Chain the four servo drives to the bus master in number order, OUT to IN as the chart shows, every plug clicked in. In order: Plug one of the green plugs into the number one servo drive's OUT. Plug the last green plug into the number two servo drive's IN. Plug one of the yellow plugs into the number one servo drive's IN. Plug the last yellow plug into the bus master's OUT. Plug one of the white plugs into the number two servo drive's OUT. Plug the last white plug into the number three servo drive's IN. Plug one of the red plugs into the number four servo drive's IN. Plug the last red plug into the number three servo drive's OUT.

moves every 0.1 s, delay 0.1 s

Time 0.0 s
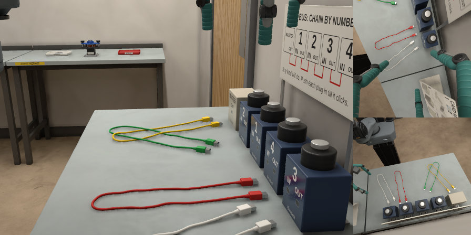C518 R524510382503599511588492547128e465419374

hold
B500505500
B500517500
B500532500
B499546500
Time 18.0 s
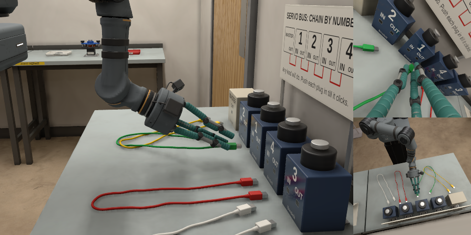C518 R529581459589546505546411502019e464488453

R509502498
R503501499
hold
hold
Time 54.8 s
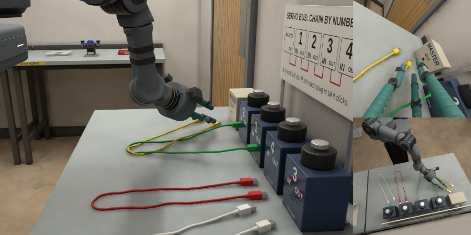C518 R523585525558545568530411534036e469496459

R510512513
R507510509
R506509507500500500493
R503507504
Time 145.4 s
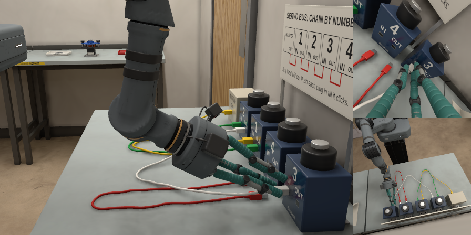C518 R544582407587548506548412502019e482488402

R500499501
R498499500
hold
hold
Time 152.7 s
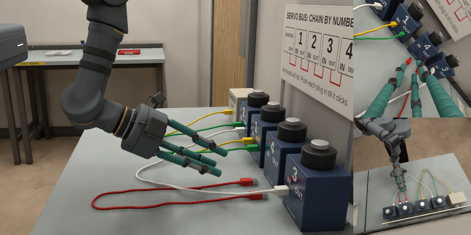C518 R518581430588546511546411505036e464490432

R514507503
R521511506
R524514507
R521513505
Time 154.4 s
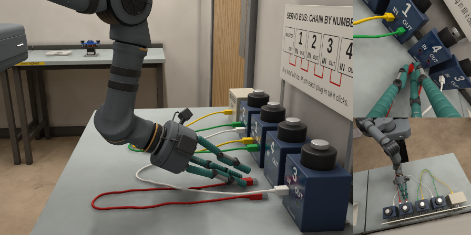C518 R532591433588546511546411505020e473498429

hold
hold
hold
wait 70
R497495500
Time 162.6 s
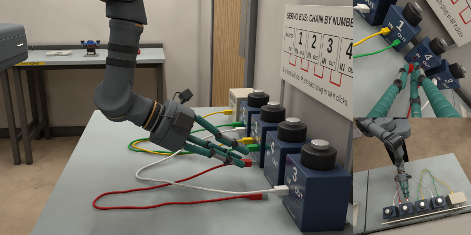C518 R533582437588546505546411502019e471489436

hold
R500500500
hold
hold
hold
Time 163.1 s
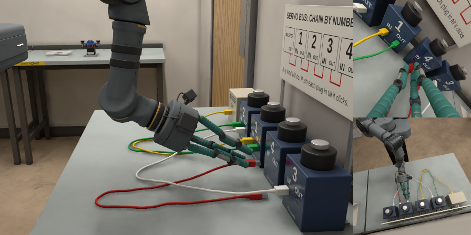C518 R534582438589546505546411502019e471489436

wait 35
R505500503
R511500505
R512500504
R509500502
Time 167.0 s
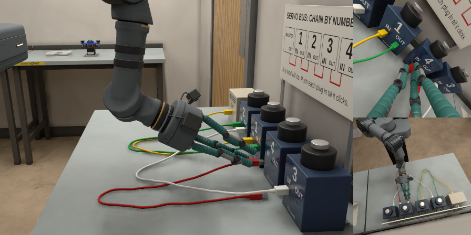C518 R538582439589546505546411502019e473489435

R507500500
R508500500
R510500501
R512500501
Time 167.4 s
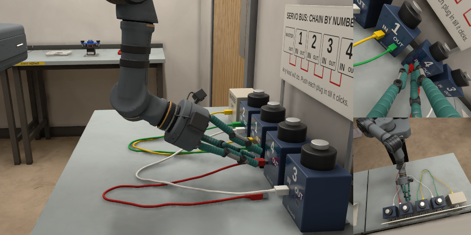C518 R540582439588546505546411502019e475489434

R513500501
R514500501
R512499501
R511500501
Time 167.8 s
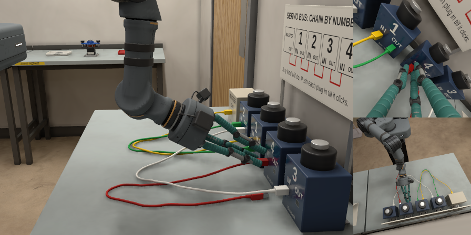C518 R542582439588548505548412503019e476488434

R507500501
R503500501
R500500501e499503503
R498500500
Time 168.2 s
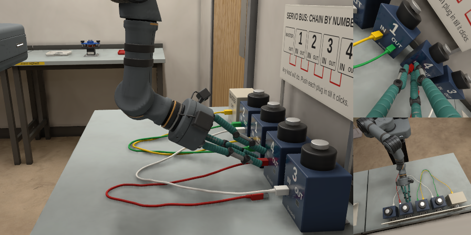C518 R542582439588547505547412502019e475489434

hold
hold
hold
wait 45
R498500500500500500517
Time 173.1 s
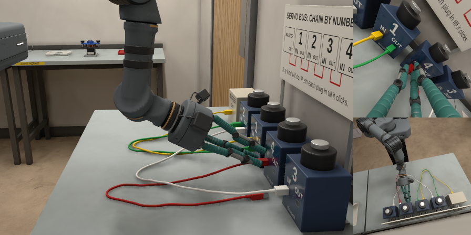C518 R542582439589546505546411502019e475489434

hold
hold
hold
hold
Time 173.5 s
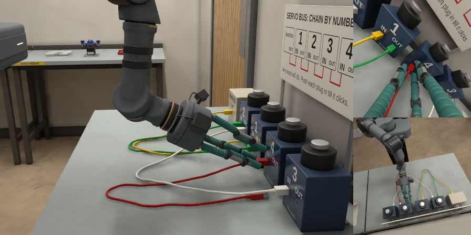C518 R541582439589546505546411502036e475489435

hold
R499498500
R494493500
R488488498
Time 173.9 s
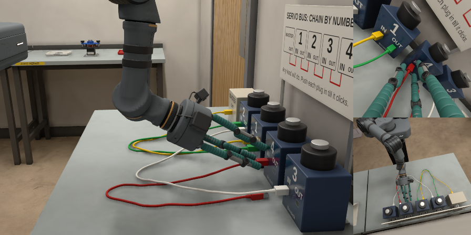C518 R540580439589546505546411502036e474488435

R480484489500499500500
R474485479500498500500
R473493466500496500500
R474502458500495500500
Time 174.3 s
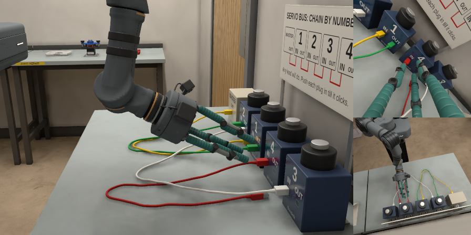C518 R530575431588546508546411504036e471482429

R477510460500495500500
R480514467500496500500
R486513477500497500500
R492510486500498500500
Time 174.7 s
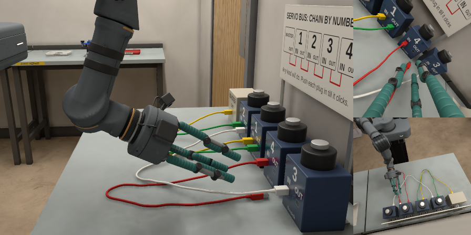C518 R521579417588546513546411507036e470489413

R497506493
hold
hold
hold
R506503501500499500500
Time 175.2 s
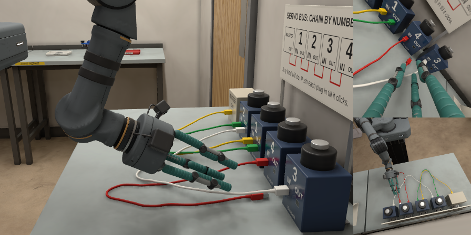C518 R520581415588546514546411507036e470490411

R514507503
R521511506500498500500
R524513507500497500500
R521513505e516510495
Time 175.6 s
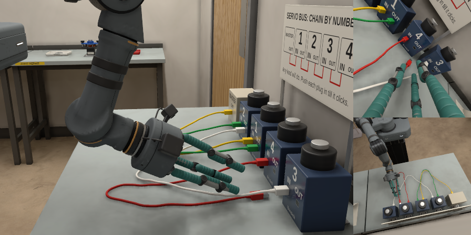C518 R527584417587546516545411508036e475494409

R516512504500499501500
R512510503
R509509502500500500493
R505506501
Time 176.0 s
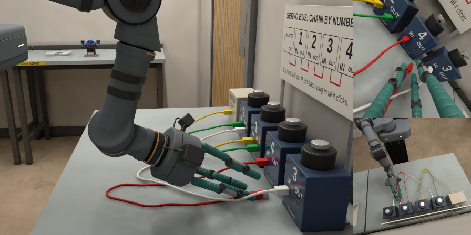C518 R534590418587546517545411509036e478498408

R501504500
hold
hold
R500500500500500501471
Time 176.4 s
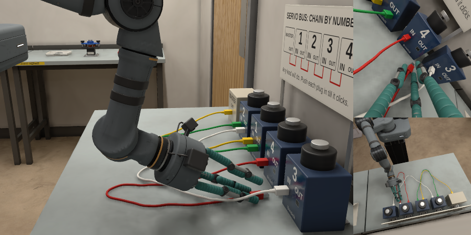C518 R535591418587546517545411509029e479499408

hold
hold
hold
hold
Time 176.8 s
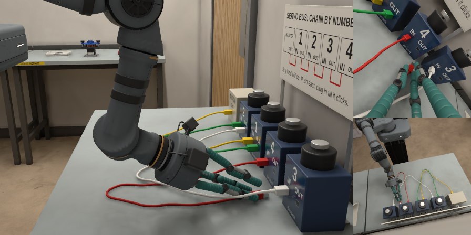C518 R535591418587547517546412509020e479498408

hold
hold
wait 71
R499499500
R497493500
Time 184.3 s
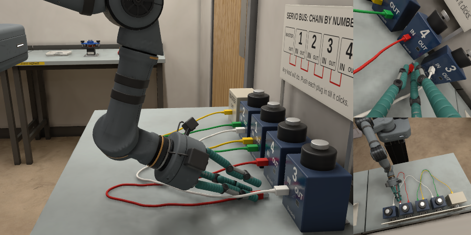C518 R535591418587547517546412509019e479498408

R495484499
R492474499
R490468497
R492473483500503499500
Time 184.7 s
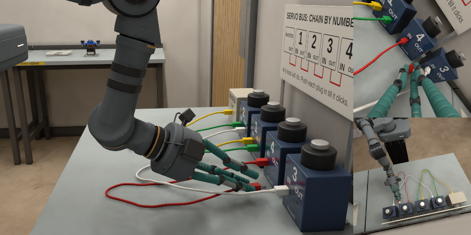C518 R532583418586547517546412509019e477488408

R497482467500505499500
R502492455500507499500
R505499452500507500500
R508506461500506500500
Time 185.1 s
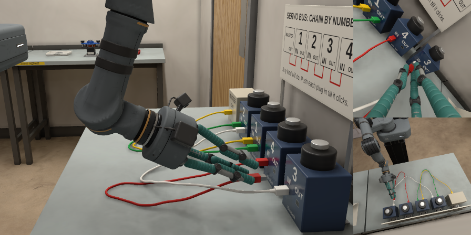C518 R531576403588547510546411505019e477484396

R511511474500505500500
R512513488
R511512497
R506507499
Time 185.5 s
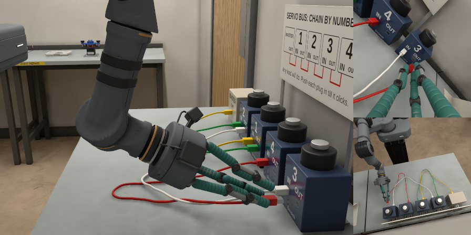C518 R535581393588546505546411502019e478489390

hold
hold
R500500500
hold
